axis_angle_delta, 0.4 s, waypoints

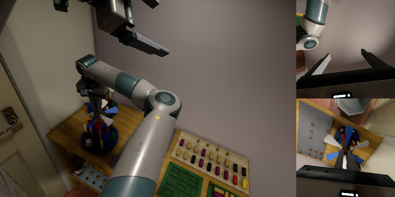R 509 232 1044, 11 4 -99, -45 90 -1, 15. L 518 -38 1504, 87 -20 -44, 46 65 61, 128. Base. Camera 163 -259 1610, 66 40 -63, 60 -79 12

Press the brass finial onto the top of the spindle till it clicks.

right position: 0.0 0.3 -0.9; rotation: -0.94 -0.32 -0.13 0.1; gripper: 0.0
left position: 0.0 0.0 0.0
base: 0.0 0.0 0.0
